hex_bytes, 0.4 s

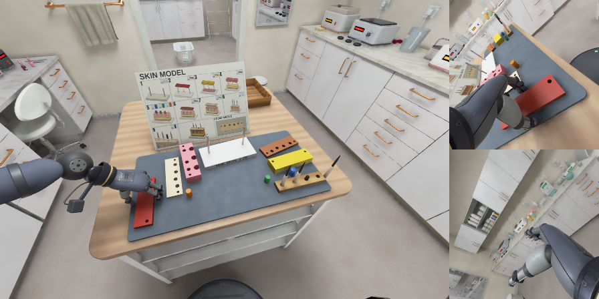R 457 33 269, 15 0 99, 98 11 -15, 96, tips 15 -12 123, 21 106 124, 4 106 125, -13 107 122, -28 104 102. L -265 533 275, 0 100 1, -98 0 -22, 69, tips 15 -4 125, 24 -89 125, 6 -88 125, -10 -40 66, -21 -39 59. Base. Head -3 47. Camera 556, 0 73 69, 100 0 0

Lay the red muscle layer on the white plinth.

800800800800800800000800800800800800800800800800800800800800800800800800800800800800A4F8196547BA7F28E97ED8018F67D68028027C57FE7F97CD800800800800800
